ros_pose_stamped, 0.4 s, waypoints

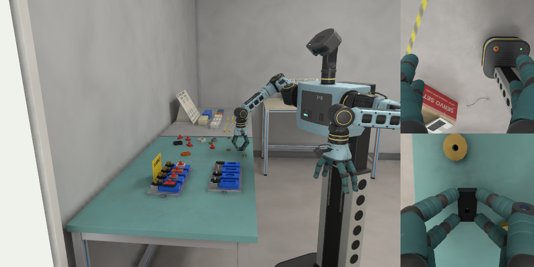R 216 -525 38, 0 0 -100, 95 -30 0, 18, tips 19 -17 130, 19 17 130, -19 17 130, -19 -17 130. L 373 398 199, 0 0 -100, 0 -100 0, 112, tips 19 66 131, 19 -66 131, -19 -66 131, -19 66 131. Base. Camera 1130 1126 621, -35 -90 -25, -93 37 -3
right_pose: {position: {x: 0.2162, y: -0.5250, z: 0.0384}, orientation: {x: 0.807, y: 0.591, z: 0.002, w: 0.001}}
right_gripper: {position: 0.0178}
right_thumb: {thumb_x: 0.0191, thumb_y: -0.0166, thumb_z: 0.1298}
right_index: {index_x: 0.0186, index_y: 0.0174, index_z: 0.1305}
right_middle: {middle_x: -0.0186, middle_y: 0.0169, middle_z: 0.1304}
right_ring: {ring_x: -0.0186, ring_y: -0.0172, ring_z: 0.1302}
left_pose: {position: {x: 0.3726, y: 0.3983, z: 0.1994}, orientation: {x: -1.000, y: -0.001, z: 0.001, w: 0.001}}
left_gripper: {position: 0.1117}
left_thumb: {thumb_x: 0.0186, thumb_y: 0.0661, thumb_z: 0.1310}
left_index: {index_x: 0.0186, index_y: -0.0661, index_z: 0.1310}
left_middle: {middle_x: -0.0186, middle_y: -0.0661, middle_z: 0.1310}
left_ring: {ring_x: -0.0186, ring_y: 0.0661, ring_z: 0.1310}
base: {forward: 0.0000, left: 0.0000, turn_left: 0.000}

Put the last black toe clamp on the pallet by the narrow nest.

right_pose: {position: {x: 0.2894, y: -0.4538, z: 0.1079}, orientation: {x: 0.687, y: 0.727, z: 0.002, w: 0.001}}
right_gripper: {position: 0.0028}
right_thumb: {thumb_x: 0.0190, thumb_y: -0.0004, thumb_z: 0.1227}
right_index: {index_x: 0.0186, index_y: -0.0081, index_z: 0.1179}
right_middle: {middle_x: -0.0186, middle_y: -0.0087, middle_z: 0.1178}
right_ring: {ring_x: -0.0186, ring_y: 0.0083, ring_z: 0.1177}
left_pose: {position: {x: 0.3723, y: 0.3988, z: 0.1993}, orientation: {x: -1.000, y: -0.001, z: 0.001, w: 0.000}}
base: {forward: 0.0001, left: -0.0001, turn_left: 0.000}
